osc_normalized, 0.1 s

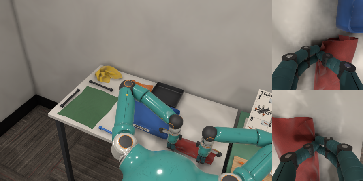R 351 -99 25, 12 -1 -99, -99 10 -12, 0, tips 0 -5 145, 12 3 147, -12 4 146. L 368 65 24, 18 -2 -98, 98 -7 18, 0, tips 0 6 146, 12 -4 146, -12 -5 147. Base. Camera -567 -84 1163, 71 29 -64, 42 -91 5

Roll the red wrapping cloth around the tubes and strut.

[0.000, 0.000, 0.000, 0.000, 0.000, 0.000, 0.88, 0.000, -0.057, 0.012, 0.000, 0.045, 0.013, 0.000, 0.045, 0.013, 0.000, 0.000, 0.000, 0.000, 0.000, 0.000, 0.88, 0.000, 0.057, 0.019, 0.000, -0.045, 0.013, 0.000, -0.051, 0.013, 0.000, 0.000, 0.000]
